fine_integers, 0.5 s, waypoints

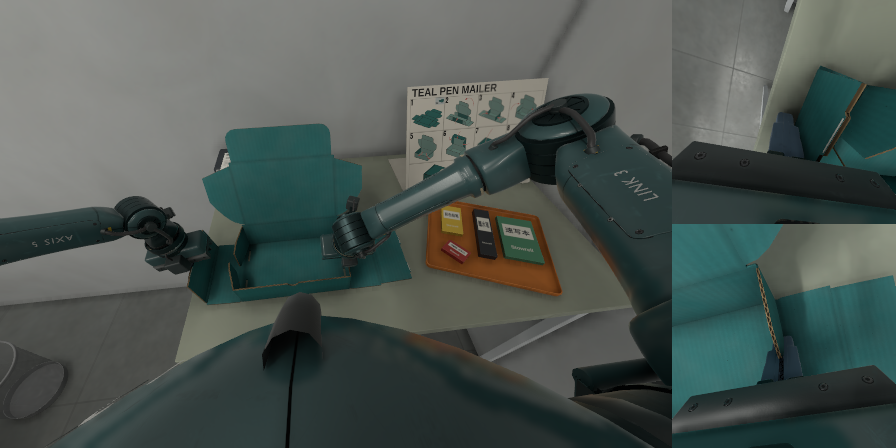R 457 -70 18, 43 0 -90, 1 -100 0, 3. L 445 265 13, 4 -14 -99, 10 -99 14, 0. Base. Head -7 50. Camera 104 -9 549, 64 -8 -76, -12 -99 0
45665,-7040,1795,-30622,-73,-6913,265,44455,26475,1341,29983,1505,487,0,0,0,0,-1199,8695

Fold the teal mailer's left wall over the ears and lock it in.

45542,-7207,607,-30665,-25,-6897,326,44583,25661,2193,25768,1384,721,0,0,0,-3,-1203,8687
